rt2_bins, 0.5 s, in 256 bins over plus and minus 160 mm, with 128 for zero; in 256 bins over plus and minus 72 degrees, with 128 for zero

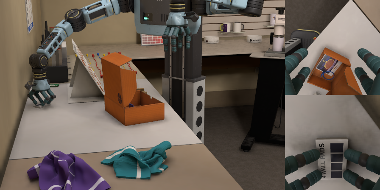R 537 -365 1, 0 0 -100, 15 -99 0, 32, tips 19 -24 110, 19 24 110, -19 24 110, -19 -24 110. L 371 325 328, 0 0 -100, 100 8 0, 81, tips 19 49 131, 19 -48 131, -19 -48 131, -19 48 131. Base. Camera 1665 1313 575, -72 -65 -26, -67 74 -2

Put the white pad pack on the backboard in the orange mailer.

0 127 128 142 128 128 128 217 128 130 127 128 124 125 128 125 126 128 132 126 128 128 128 128 128 128 71 128 128 128 128 128 128 128 128 128 128 128 128 128 128 128
